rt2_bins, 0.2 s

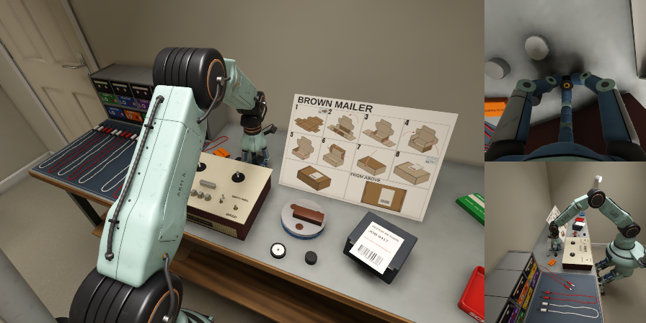R 546 -4 835, -1 0 -100, -91 -41 1, 17, tips 0 -14 146, 16 9 146, -13 10 146. Base. Camera -108 -242 1454, 69 31 -65, 33 -94 -8

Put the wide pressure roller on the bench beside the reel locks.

0 128 128 130 128 128 128 216 128 123 129 134 131 129 122 132 130 128 128 128
